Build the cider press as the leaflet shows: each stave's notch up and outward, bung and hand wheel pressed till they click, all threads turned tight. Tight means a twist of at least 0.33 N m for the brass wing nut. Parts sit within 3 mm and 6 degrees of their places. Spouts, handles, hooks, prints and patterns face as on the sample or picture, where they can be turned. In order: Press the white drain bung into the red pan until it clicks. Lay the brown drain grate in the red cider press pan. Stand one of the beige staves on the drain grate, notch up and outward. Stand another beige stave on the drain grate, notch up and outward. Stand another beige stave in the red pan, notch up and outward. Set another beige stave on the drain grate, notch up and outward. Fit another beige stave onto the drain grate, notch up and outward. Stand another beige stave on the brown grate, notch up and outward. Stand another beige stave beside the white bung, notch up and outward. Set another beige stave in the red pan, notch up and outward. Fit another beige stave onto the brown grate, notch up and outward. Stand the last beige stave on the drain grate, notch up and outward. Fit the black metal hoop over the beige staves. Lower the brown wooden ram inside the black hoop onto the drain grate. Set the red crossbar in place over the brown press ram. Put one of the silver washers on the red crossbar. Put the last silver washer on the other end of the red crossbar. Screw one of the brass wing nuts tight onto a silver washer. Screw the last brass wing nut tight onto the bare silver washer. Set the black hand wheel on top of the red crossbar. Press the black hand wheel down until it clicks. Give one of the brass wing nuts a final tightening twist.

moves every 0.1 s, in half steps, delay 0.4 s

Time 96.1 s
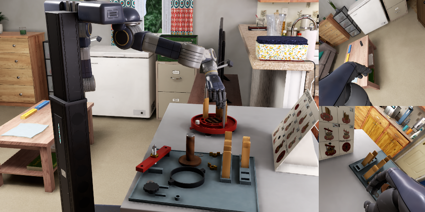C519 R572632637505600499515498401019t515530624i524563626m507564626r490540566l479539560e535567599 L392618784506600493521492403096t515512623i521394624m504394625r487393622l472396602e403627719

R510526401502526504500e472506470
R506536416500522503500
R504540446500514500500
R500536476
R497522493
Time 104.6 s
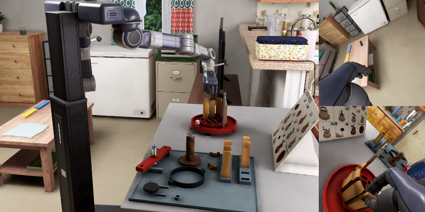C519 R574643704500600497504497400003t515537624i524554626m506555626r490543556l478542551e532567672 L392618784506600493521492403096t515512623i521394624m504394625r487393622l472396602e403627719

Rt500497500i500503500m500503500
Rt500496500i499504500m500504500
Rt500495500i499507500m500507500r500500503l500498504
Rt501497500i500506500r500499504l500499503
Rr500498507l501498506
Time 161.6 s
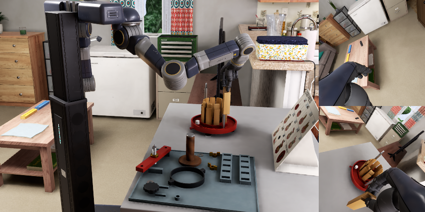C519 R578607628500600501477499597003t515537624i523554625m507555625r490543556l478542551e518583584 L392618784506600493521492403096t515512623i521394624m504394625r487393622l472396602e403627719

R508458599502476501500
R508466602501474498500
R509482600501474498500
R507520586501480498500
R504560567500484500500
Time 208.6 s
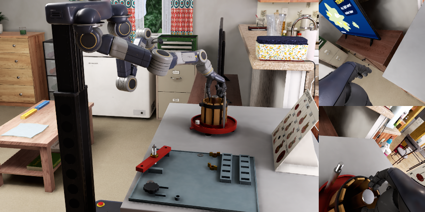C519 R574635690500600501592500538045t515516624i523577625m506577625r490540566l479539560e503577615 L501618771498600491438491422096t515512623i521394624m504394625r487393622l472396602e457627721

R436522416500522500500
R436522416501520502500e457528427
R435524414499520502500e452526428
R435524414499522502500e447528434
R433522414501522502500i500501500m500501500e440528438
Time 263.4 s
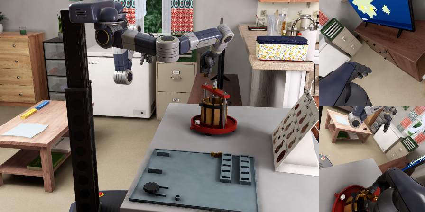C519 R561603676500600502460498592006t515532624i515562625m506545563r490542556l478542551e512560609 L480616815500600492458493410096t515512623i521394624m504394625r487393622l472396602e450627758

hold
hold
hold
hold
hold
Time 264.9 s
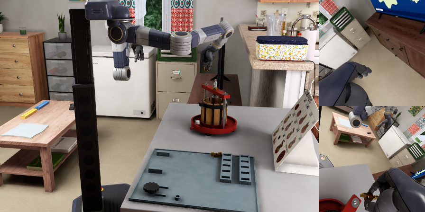C519 R566605712500600501449499586006t515532624i515562625m506545563r490542556l478542551e526561640 L468618841501600491469492405096t515512623i521394624m504394625r487393622l472396602e445627780

R498518498
hold
hold
hold
hold
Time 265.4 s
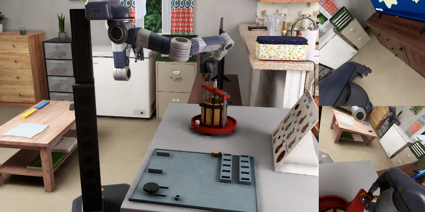C519 R566619712500600501449499586006t515532624i515562625m506545563r490542556l478542551e525568641 L468618841501600491469492405096t515512623i521394624m504394625r487393622l472396602e445627780

hold
R498498500500498500500
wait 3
R496498502
R496500504502500500500t501512497i502487496r500501500
hold
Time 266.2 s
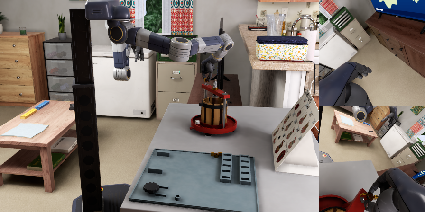C519 R566619712500600501448499586006t515532624i515562625m506545563r490542556l478542551e526568641 L468618841501600491469492405096t515512623i521394624m504394625r487393622l472396602e445627780

R498504500
R498508500
R498510500
R496510500
R496510500
hold
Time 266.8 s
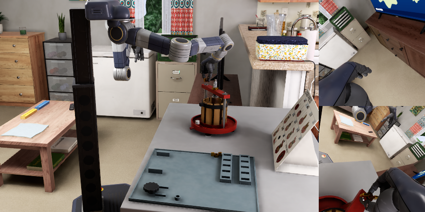C519 R566619713500600502448499586006t515532624i516561625m506545563r490543556l478542551e525568642 L468618841501600491469492405096t515512623i521394624m504394625r487393622l472396602e445627780

hold
R498500498
hold
hold
hold
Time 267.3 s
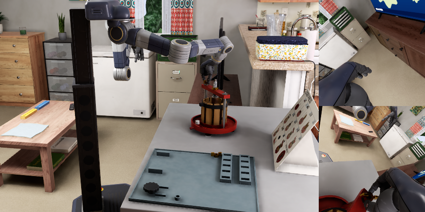C519 R566622713500600502448499586006t515532624i516561625m506545563r490543556l478542551e525570642 L468618841501600491469492405096t515512623i521394624m504394625r487393622l472396602e445627780

R498500500500532500500
R498500500500564500500e469508445
R498498498500576498500
R498500498500576498500
R500500500502576500500e466492451
R500500500502570500500
R498500500502544500500
hold
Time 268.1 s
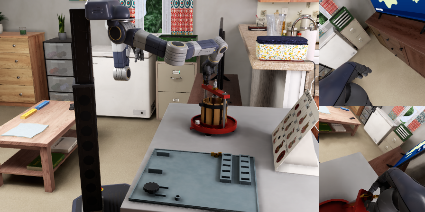C519 R566622713501600501483499599006t514532624i516561625m506545563r490543556l478542551e520571632 L468618841501600491469492405096t515512623i521394624m504394625r487393622l472396602e445627780

Rt504513497
hold
Rt503509497i501491497
R498496500498500500500t501503499i500497499
R496494502t500499500i500501500
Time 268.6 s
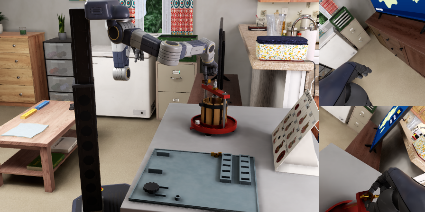C519 R566622713501600501530498595006t513532624i516561625m506545563r490543556l478542551e514569624 L468618841501600491469492405096t515512623i521394624m504394625r487393622l472396602e445627779

R483494508500494502500t500498500i500502500
R470494521500486502500t500497500i500503500
R474496544500482500500t500497500i500504500e522498526
R492498560500482498500t502489499i500512500m500499505r500499502l500498504e536496546
R521500556500482500500t504491499m500499506r500498506l500499503e539500556
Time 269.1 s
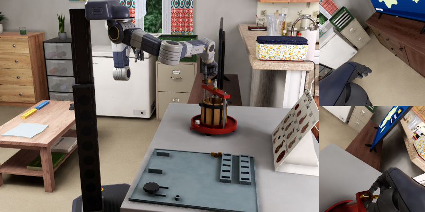C519 R566622713501600500530499595008t514531624i516562625m506545563r490543556l478542551e515568624 L468618841501600491469492405096t515512623i521394624m504394625r487393622l472396602e445627779

R545498538500482500500t503495499m500500506r500499504l501498506
R552498503500482500500t500500499m500500506l501499503
R547500468500482498500t493504499m500500505r500500502l500500502
R519502444500482498500t492502500i499500500m500499504l500500502
R486502436500480500500t492499500r500500502
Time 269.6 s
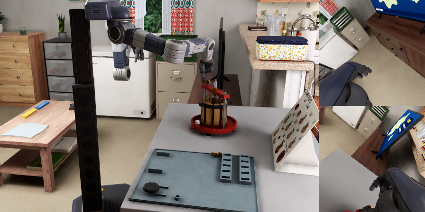C519 R563621722500600500517500599025t514517625i516571625m506544565r490542557l478541552e521568632 L468618841501600491469492405096t515512623i521394624m504394625r487393622l472396602e445627780

R454502451500480500500m500500501r500500502e474508461
R435500482500482500500t498497501r500500502l500500502e479506470
R438500518500482500500t501498501r500500502e495502493
R455500546500482500500t503499501e512500519
R486500559500482500500t505501501r500499501e528498545
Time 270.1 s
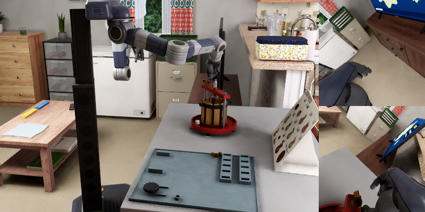C519 R571621719500600500501500600024t515520623i515575625m506544573r490541562l478540557e521570634 L468618842501600491469491405096t515512623i521394624m504394625r487393622l472396602e445627780

R517500556500482500500t505504501r500499501l501500500e536496562
R543498530500484500500t503506500e533494559
R556498501502484500500t500507499e525496551
R545498468502482500500t497506499e512496525
R525500444500482498500t496502500e500496498
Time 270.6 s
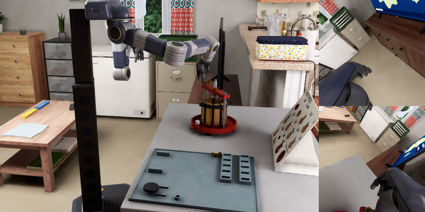C519 R559622721501600500481500598032t513512625i515575625m506544574r490541565l478539559e521571635 L468618841501600491469492405096t515512623i521394624m504394625r487393622l472396602e445627780

R492500437500482498500t496498500
R463500444500482500500t497495500
R442500472500482500500t499494500
R435500506498482500500t501495501
R452500538498484500500t503497501e509498515
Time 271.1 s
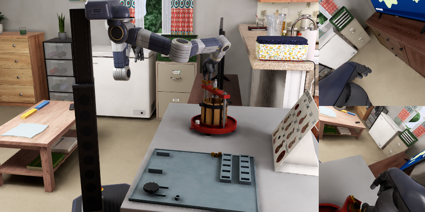C519 R569622721500600501465499594020t517524624i515575625m506544574r490540566l479539559e526570644 L468618842501600491469491405096t515512623i521394624m504394625r487393622l472396602e445627780

R479500556500484500500t505500500e524492542
R513498555500482502500t504503500
R540498540500482502500t502506500
R555498509t498506500
R554500477502496498500t495504499
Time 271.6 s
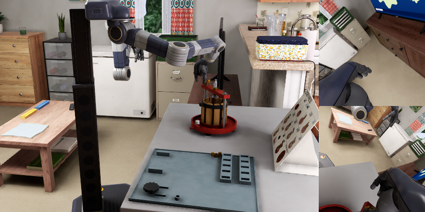C519 R558622715501600500451500587029t511515624i515575625m506544574r490540566l479539559e523571638 L468618841501600491469492405096t515512623i521394624m504394625r487393622l472396602e445627780

R533500449t494500499
R504500436t496497500e488498461
R469502445t498495501e479502444
R445500469t500495501e475508445
R441500505t502496501
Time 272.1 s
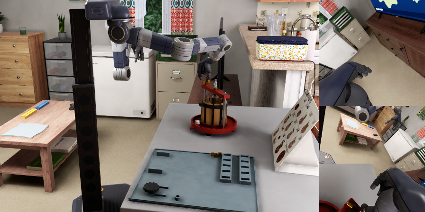C519 R564622724500600500441500580023t519521625i515575625m506544574r490540566l479539559e529569652 L468618842501600491469492405096t515512623i521394624m504394625r487393622l472396602e445627780

R450498536t504498500
R479498554t505501500
R509498559
R530500541t501506499
R539498518t497507499
